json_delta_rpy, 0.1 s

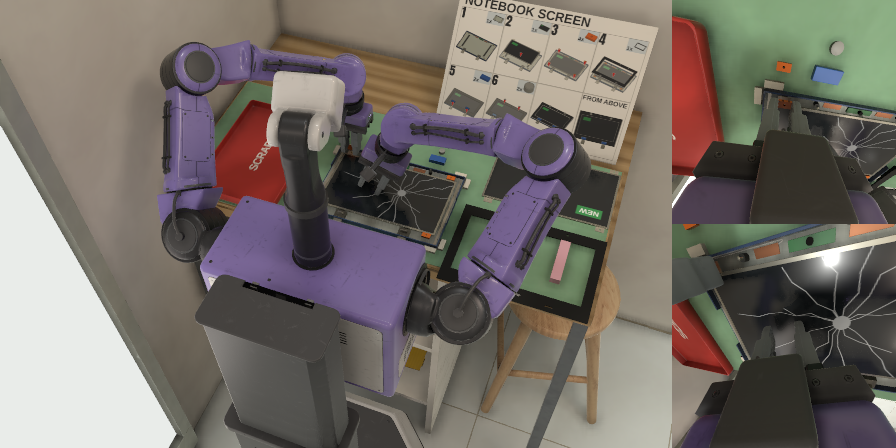R 422 44 36, 1 34 -94, -1 -94 -34, 29. L 508 125 42, 0 0 -100, -1 -100 0, 17. Base. Camera -566 -350 1228, 56 28 -78, 38 -92 -6

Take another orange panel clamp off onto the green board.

{"right": {"grip": 0.32}, "left": {"position": {"x": 14.9, "y": 0.5, "z": 0.6}, "grip": 0.00}}
